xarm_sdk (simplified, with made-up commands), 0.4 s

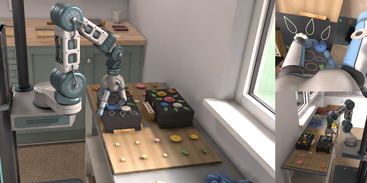R 338 -53 116, 0 0 -100, -81 58 0, 36, tips 0 -28 158, 123 0 139, 0 28 158, -123 0 138. Base. Camera 45 -1431 837, 26 87 -42, 96 -26 7
arm.set_servo_cartesian([337.8, -52.9, 115.8, 180.0, -0.3, -125.4])
arm.set_gripper_position(192)
arm.move_thumb(0.0, -27.7, 157.5)
arm.move_index(122.9, 0.0, 138.9)
arm.move_middle(0.0, 27.5, 157.5)
arm.move_ring(-123.5, 0.0, 138.3)
base.move(0.0, 0.0, 0.0)

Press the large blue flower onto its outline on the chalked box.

arm.set_servo_cartesian([338.0, -53.0, 115.0, 180.0, -0.3, -125.5])
arm.set_gripper_position(282)
arm.move_thumb(0.0, -36.0, 157.6)
arm.move_index(123.4, 0.0, 138.4)
arm.move_middle(0.0, 36.3, 157.6)
arm.move_ring(-123.2, 0.0, 138.7)
